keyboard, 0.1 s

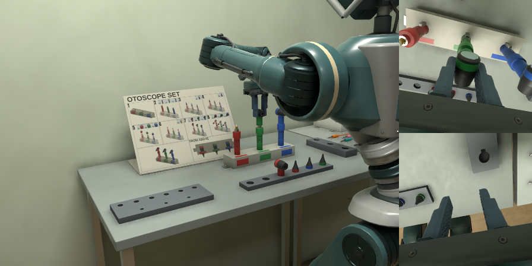R 506 294 1282, 0 100 0, 89 -1 45, 40. L 209 268 1314, 0 100 0, 89 0 46, 27. Base. Camera 1248, -1 24 97, 100 5 0

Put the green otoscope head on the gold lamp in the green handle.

L> f2 x27
